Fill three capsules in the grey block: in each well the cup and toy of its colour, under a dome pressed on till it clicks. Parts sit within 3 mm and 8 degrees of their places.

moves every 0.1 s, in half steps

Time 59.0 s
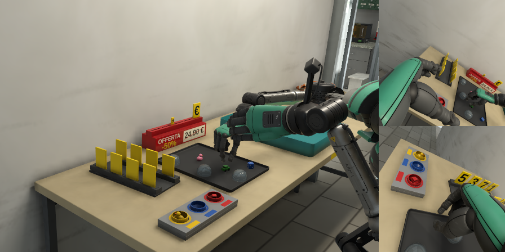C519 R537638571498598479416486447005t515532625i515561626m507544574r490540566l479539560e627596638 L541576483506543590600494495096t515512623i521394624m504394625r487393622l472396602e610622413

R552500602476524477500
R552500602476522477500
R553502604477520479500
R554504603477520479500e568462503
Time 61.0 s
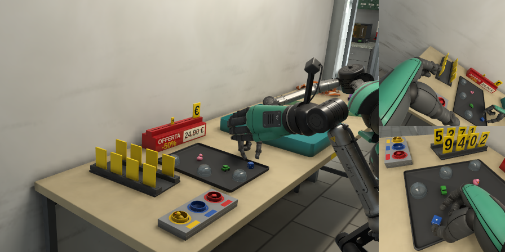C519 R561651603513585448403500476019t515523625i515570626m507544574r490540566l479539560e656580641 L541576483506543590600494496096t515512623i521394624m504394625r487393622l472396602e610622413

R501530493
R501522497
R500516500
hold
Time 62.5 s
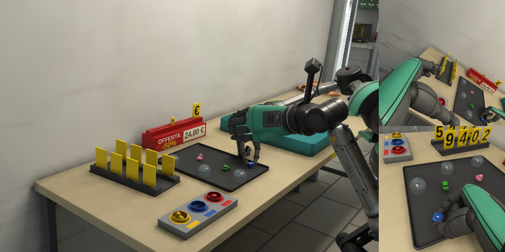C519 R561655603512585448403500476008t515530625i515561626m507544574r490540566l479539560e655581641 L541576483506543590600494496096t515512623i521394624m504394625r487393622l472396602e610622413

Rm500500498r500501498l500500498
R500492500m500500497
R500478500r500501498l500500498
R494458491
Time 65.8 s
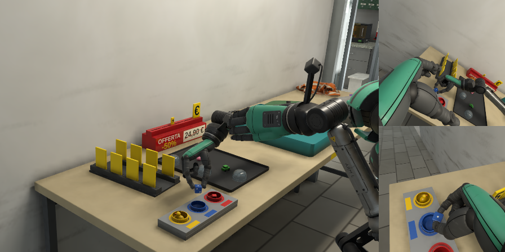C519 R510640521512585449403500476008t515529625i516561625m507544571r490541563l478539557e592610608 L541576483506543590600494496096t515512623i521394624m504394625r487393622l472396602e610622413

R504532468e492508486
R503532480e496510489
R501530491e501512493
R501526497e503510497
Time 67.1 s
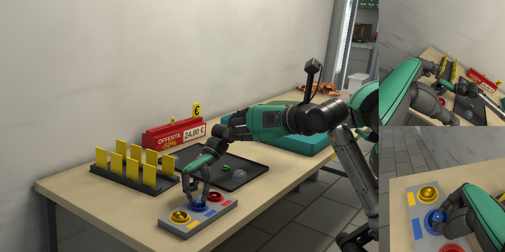C519 R511649517512585449403500476009t515529625i516562626m507544571r490541562l478539557e592613606 L541576483506543590600494496096t515512623i521394624m504394625r487393622l472396602e610622413

Rt500498500m500500501r500500501
Rt500498500i500502500
Rt500497500i500503500
Rt500495500i500506500
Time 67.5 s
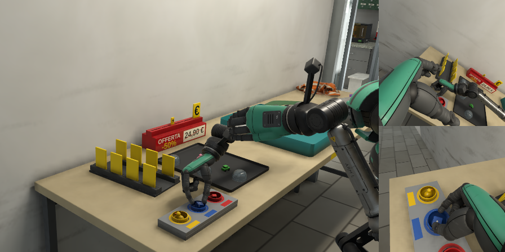C519 R511649517512585449403500476013t515526625i516564626m507544572r490541563l478539557e592613606 L541576483506543590600494496096t515512623i521394624m504394625r487393622l472396602e610622413

Rt500490500i499511500m500500501r500500501l500500502
Rt500486500i499515500m500500502r500500502
Rt500483500i499518500
Rl501500501
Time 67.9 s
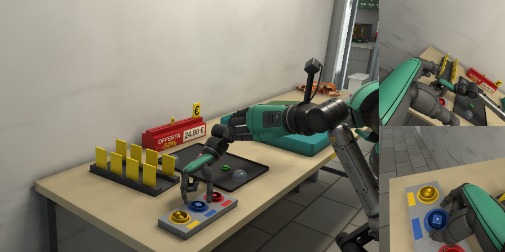C519 R511649517512585449403500476037t515511625i515582626m507544573r490541565l478539559e592613606 L541576483506543590600494496096t515512623i521394624m504394625r487393622l472396602e610622413

Rt500493499r500499501
Rm499500501
hold
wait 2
R500496500
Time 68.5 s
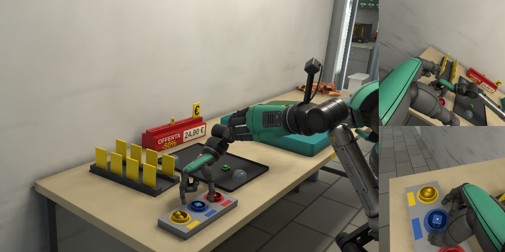C519 R511649517512585449403500476043t515507624i515586626m506544574r491540566l479539559e592613606 L541576483506543590600494496096t515512623i521394624m504394625r487393622l472396602e610622413

R500484500
R501470502
R507456519498508501500
R514448540498516501500
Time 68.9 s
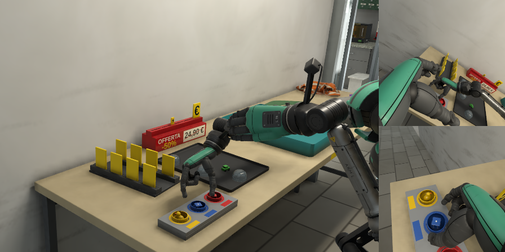C519 R511643519510585448402499480043t515507624i515586626m506544574r491540566l479539559e592612607 L541576483506543590600494496096t515512623i521394624m504394625r487393622l472396602e610622413

R529458568498524501500
R543474586497528499500
R555490594497534499500
R559494593498536501500
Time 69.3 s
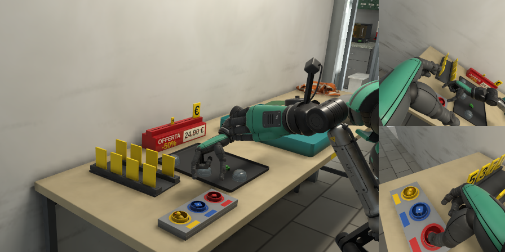C519 R520638536499584445400499501043t515507624i515586626m506544574r491540566l479539559e603608621 L541576483506543590600494495096t515512623i521394624m504394625r487393622l472396602e610622413

R557498593498536501500
R549500595497536499500
R533500599497536499500
R520502602497538499500
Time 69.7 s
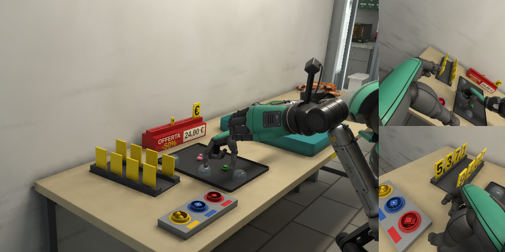C519 R528638555485583446403499526043t515507624i515586626m506544574r491540566l479539559e619603634 L541576483506543590600494495096t515512623i521394624m504394625r487393622l472396602e610622413

R506502605497538499500
R495506605498536501500
R486510605498534501500
R485514601498532501500
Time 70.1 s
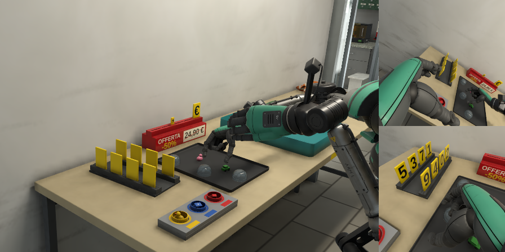C519 R526640576471582450413500549043t515507624i515586626m506544574r491540566l479539559e630597639 L541576483506543590600494496096t515512623i521394624m504394625r487393622l472396602e610622413

R491518590500526500500
R496518575500520500500
R501518556500512500500
R503514540500506500500
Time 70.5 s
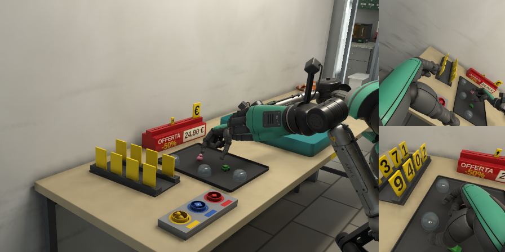C519 R525643590465581453419500559043t515507624i515586626m506544574r491540566l479539559e635593640 L541576483506543590600494496096t515512623i521394624m504394625r487393622l472396602e610622413

R505510522
hold
hold
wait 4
R499498498
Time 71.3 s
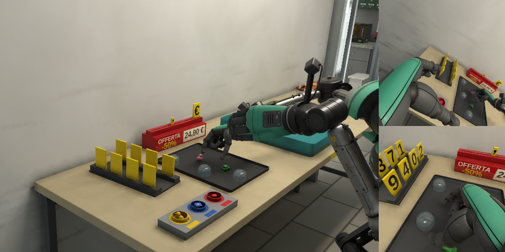C519 R525644592465581453420500560043t515507624i515586626m506544574r491540566l479539559e636592640 L541576483506543590600494496096t515512623i521394624m504394625r487393622l472396602e610622413

hold
R500498500
hold
hold
R494506490
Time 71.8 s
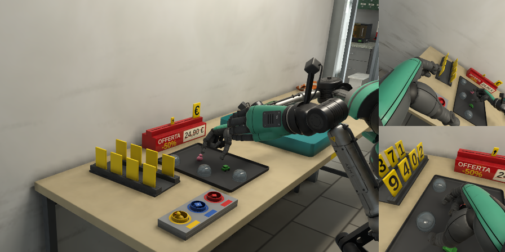C519 R525644592465581453420500560043t515507624i515586626m506544574r491540566l479539559e636592640 L541576483506543590600494496096t515512623i521394624m504394625r487393622l472396602e610622413

R483512479
R475522469
R475528469
R481534473e470526489
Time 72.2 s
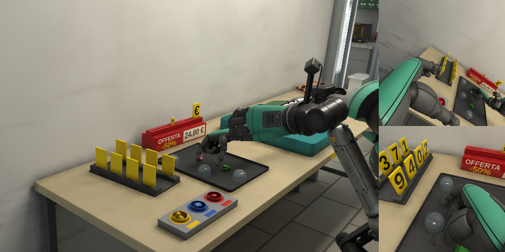C519 R520649586465581453420500559043t515507624i515586626m506544574r491540566l479539559e630598639 L541576483506543590600494496096t515512623i521394624m504394625r487393622l472396602e610622413

R486534482e477514492
R492530490e484512493
R497526497
R500522500
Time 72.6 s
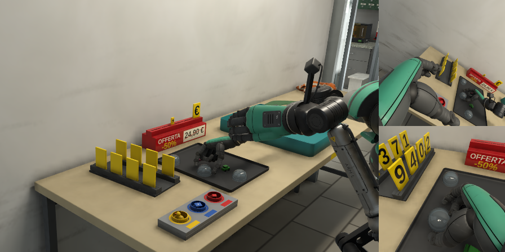C519 R519655584465581453420500560043t515507624i515586626m506544574r491540566l479539559e627601637 L541576483506543590600494496096t515512623i521394624m504394625r487393622l472396602e610622413

R500512500
R502506499
R502502499
hold
hold
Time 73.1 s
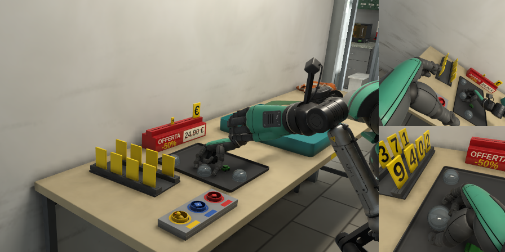C519 R519656584465581453420500560043t515507624i515586626m506544574r491540566l479539559e627601637 L541576483506543590600494496096t515512623i521394624m504394625r487393622l472396602e610622413

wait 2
Rt500504500i500499499
Rt500506500i500497499
Rt500506500i500496500
Rt500505500i500494500
Rt500504500i500494500
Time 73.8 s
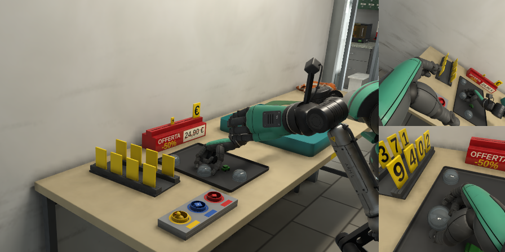C519 R519656584465581453420500560035t515513624i515582625m506544574r491540566l479539559e627601637 L541576483506543590600494496096t515512623i521394624m504394625r487393622l472396602e610622413

Rt500504500i500495500
Ri500495500
Rt500501500i500498500
Rt501505500i501494500m501500498r500500498l500500499
Rt500506500i501494500m501500497r500500497l500500497
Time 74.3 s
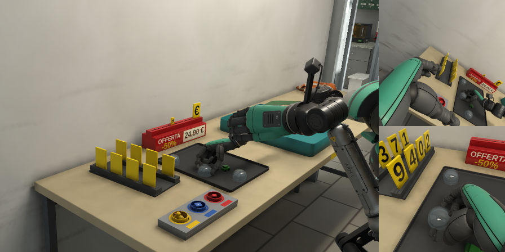C519 R519656584465581453420500560031t515514624i515578625m506544573r491540565l479539559e627601637 L541576483506543590600494496096t515512623i521394624m504394625r487393622l472396602e610622413

R500496500t500508499i501492499m500500497
R500484500t500508499m500500497r500500497
R499468498500498500500t500508499i500492499m500500497r500500497l500500498
R497450486500494500500m500500497l500501498
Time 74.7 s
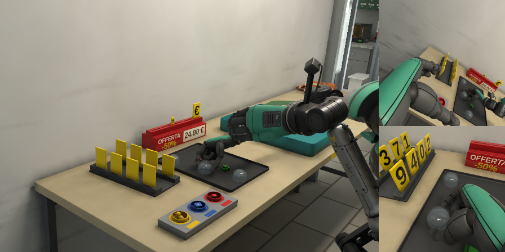C519 R519652584466581453419500559030t515515624i515577625m506544569r491540561l479539555e627601637 L541576483506543590600494496096t515512623i521394624m504394625r487393622l472396602e610622413

R495438467500488500500m500500497r499500497l500501498
R493438440500480500500
R494450416500476500500m500500497r500501498l500501498
R500466399500474500500
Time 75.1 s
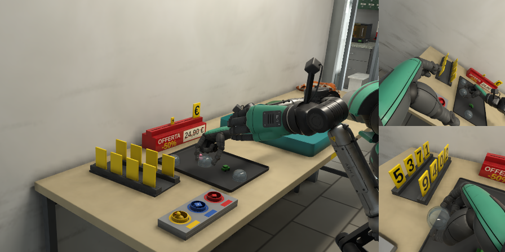C519 R518641571472581449412500548030t515515624i515577625m506544566r490540559l478541553e623601636 L541576483506543590600494496096t515512623i521394624m504394625r487393622l472396602e610622413

R504476393500472500500
R506486392500470500500m500500499r500501499e453516474
R503490391500470500500
R495496392500470500500
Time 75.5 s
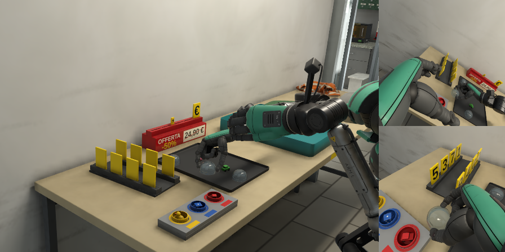C519 R519638549483582445404500529030t515515624i515577625m506544565r490541558l478541552e614605630 L541576483506543590600494496096t515512623i521394624m504394625r487393622l472396602e610622413

R485498392497470499500
R469500396497470499500
R457500399500470500500
R446500403500470500500e428508423
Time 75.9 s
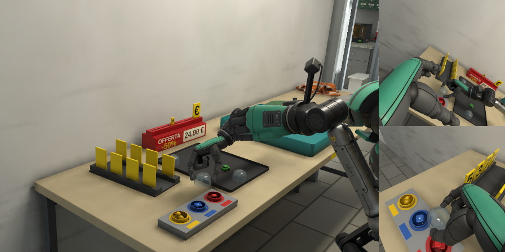C519 R513638528496582442400500508030t515515624i515577625m506544565r490541558l478541552e600610619 L541576483506543590600494496096t515512623i521394624m504394625r487393622l472396602e610622413

R440500405500472500500e432502417
R440500410498474501500e438500411
R444504410499476503500e445500406
R455512419499480503500
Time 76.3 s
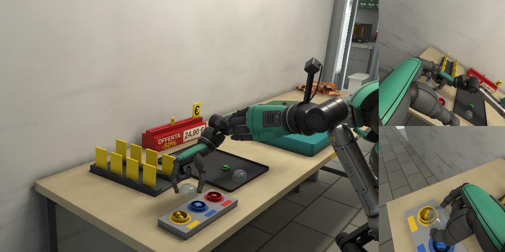C519 R502639510507581442401500489030t515515624i515577625m506544565r490541558l478541552e587610601 L541576483506543590600494496096t515512623i521394624m504394625r487393622l472396602e610622413

R466520432501486502500
R480528456500492500500
R490530476
R497520493
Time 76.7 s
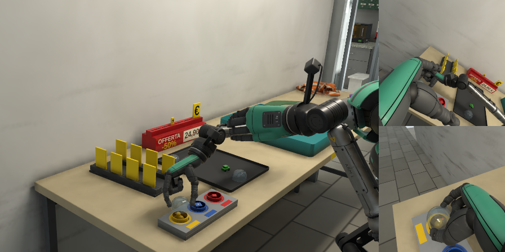C519 R499644501510581443401500483030t515515624i515577625m506544565r490541558l478541552e583611589 L541576483506543590600494496096t515512623i521394624m504394625r487393622l472396602e610622413

R499508498
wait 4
R501500502
hold
R501500502
R501498502
hold
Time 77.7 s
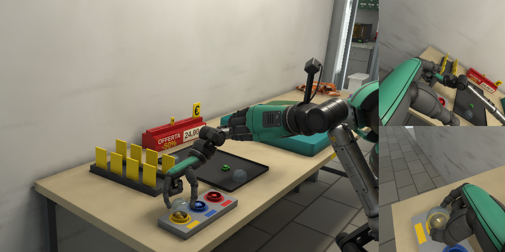C519 R499645501509581442401500484030t515515624i515577625m506544565r490541558l478541552e583612589 L541576483506543590600494496096t515512623i521394624m504394625r487393622l472396602e610622413

hold
hold
R500506500
R499512498
R499518498
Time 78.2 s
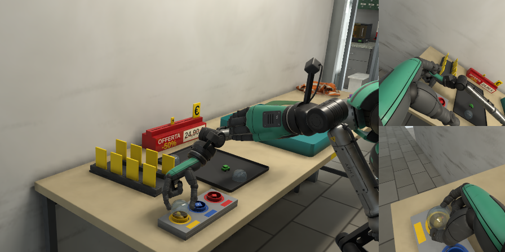C519 R499646501509581442401500484030t515515624i515577625m506544565r490541558l478541552e583612589 L541576483506543590600494496096t515512623i521394624m504394625r487393622l472396602e610622413

R499516498
R500514500
R500510500
R501508502
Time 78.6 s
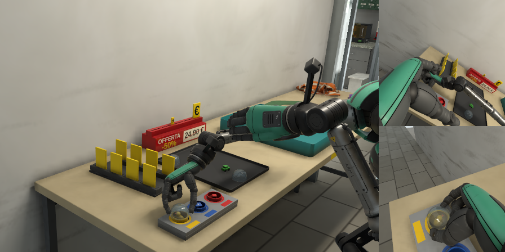C519 R498649501509581442401500484030t515515624i515577625m506544565r490541558l478541552e584614588 L541576483506543590600494496096t515512623i521394624m504394625r487393622l472396602e610622413

R503506501
R501504502
hold
R500500500
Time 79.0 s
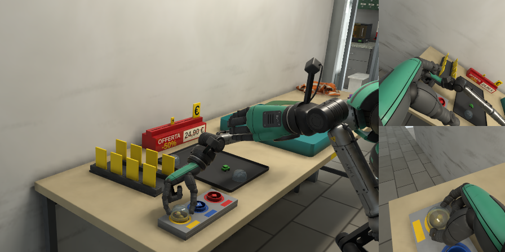C519 R498649501509581442401500484030t515515624i515577625m506544565r490541558l478541552e584614588 L541576483506543590600494496096t515512623i521394624m504394625r487393622l472396602e610622413

hold
Rt498508499i501492499r499501499
Rt499504500i501496500r500501500
Rt501500500i499500500r500499500
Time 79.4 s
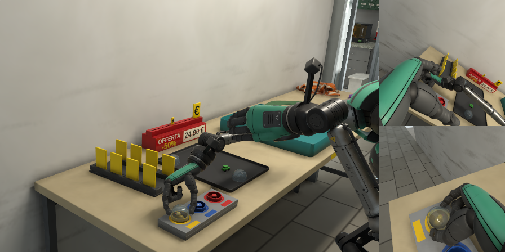C519 R499649501509581442401500484031t515515624i515577625m506544565r490542558l478541552e584614588 L541576483506543590600494496096t515512623i521394624m504394625r487393622l472396602e610622413

Rt501499500i500501500r500499500
Rt501498500i500502500
Ri500502500
Rt500497500i500503500
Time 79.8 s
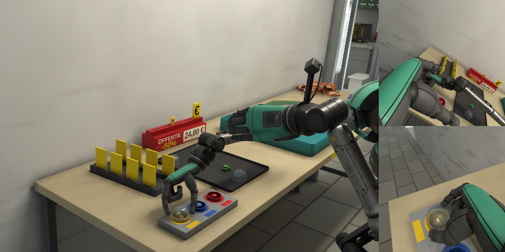C519 R498650501509581442401500484034t516513624i515579625m506544565r490541558l478541552e584614588 L541576483506543590600494496096t515512623i521394624m504394625r487393622l472396602e610622413

Rt499493500i500508500m500499504r500500502l500499502
Rt499494500m500500506l501498503
Rm500500506r500499506l501498503
Rt500499500m500500505l501498503
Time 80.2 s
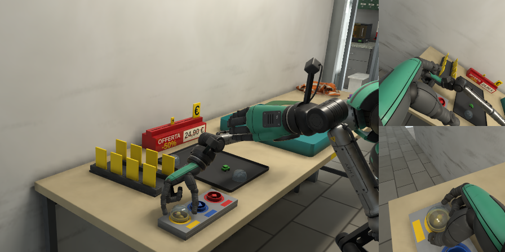C519 R498650501509581442401500484044t515507624i515587625m506544571r490540562l479539555e584614588 L541576483506543590600494496096t515512623i521394624m504394625r487393622l472396602e610622413

Rm500500504r500500504
Rr500500502l500500502
Rr500500502
R500498500r500500502l500500501
R500492500503502501500l500500501
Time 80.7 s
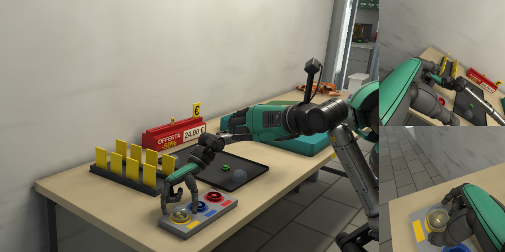C519 R498650501509581442401500484044t515507624i515587625m506544574r490540566l479538558e584614588 L541576483506543590600494496096t515512623i521394624m504394625r487393622l472396602e610622413

R500480500504504500500l500500501
R498472501513506501500
R495466498523512499500l500501501
R488468496532516500500
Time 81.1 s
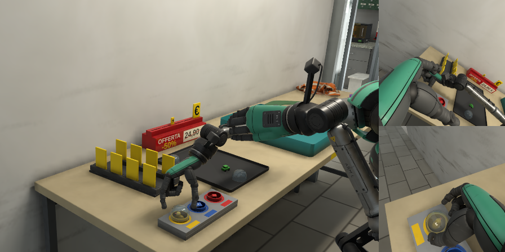C519 R498644502506587451400501490044t515507624i515587625m506544574r490540566l478539559e582610587 L541576483506543590600494496096t515512623i521394624m504394625r487393622l472396602e610622413

R481476497535520501500
R477484496535520501500
R473488496535520501500
R473492496532516500500
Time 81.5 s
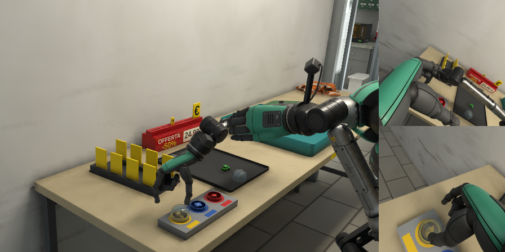C519 R492642502500596473400501504044t515507624i515587625m506544574r490540566l478539560e578602576 L541576483506543590600494496096t515512623i521394624m504394625r487393622l472396602e610622413

R474496495529514501500
R481498497520510501500
hold
R498500501503502501500
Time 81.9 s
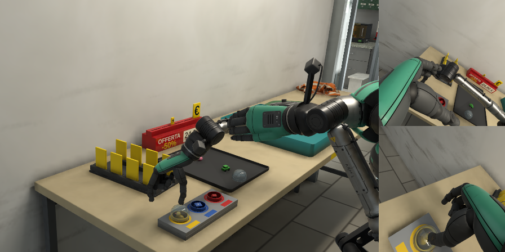C519 R489641502499599484400500510044t515507624i515587625m506544574r490540566l478539560e577598566 L541576483506543590600494496096t515512623i521394624m504394625r487393622l472396602e610622413

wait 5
R502500499
hold
hold
hold
R500502500
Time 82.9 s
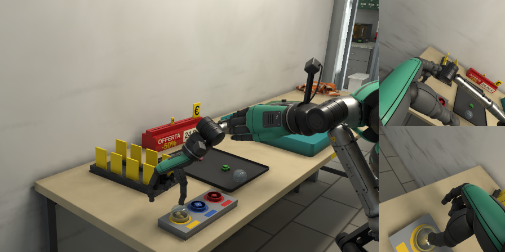C519 R489642502498599485401500510044t515507624i515587625m506544574r490540566l478539560e577598566 L541576483506543590600494496096t515512623i521394624m504394625r487393622l472396602e610622413

R498506501
R497510499
R497510499
R499514498
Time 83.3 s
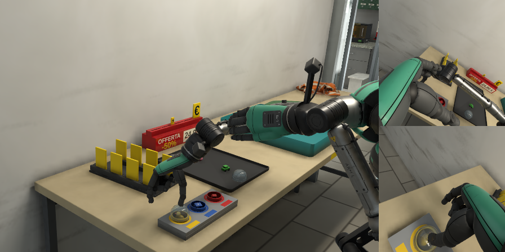C519 R489643502498599484400500510044t515506624i515587625m506544574r490540566l478539560e577599565 L541576483506543590600495496096t515512623i521394624m504394625r487393622l472396602e610622413

R500518500e499500503
R500522500
R498526501t501501500
R500530500t500502500
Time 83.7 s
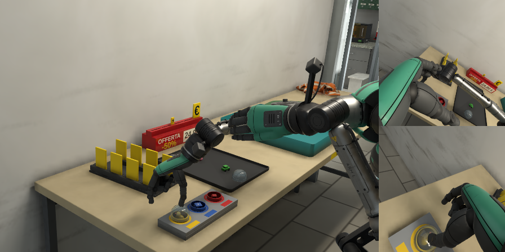C519 R489643502499599484400501510045t515505624i515587625m506544574r490540566l478539560e577598565 L542576483506543590600495496096t515512623i521394624m504394625r487393622l472396602e610622413

R500534500
R500538500t500503501
R497542499
R497546499t500502501
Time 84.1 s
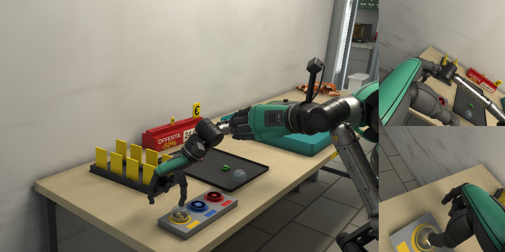C519 R489643501500599483400502510043t515507624i515587625m506544574r490540566l478539560e577598564 L542576483506543590600495496096t515512623i521394624m504394625r487393622l472396602e610622413

R496504500500500500500
R496504500501500502500
L493502499
Rt500499500
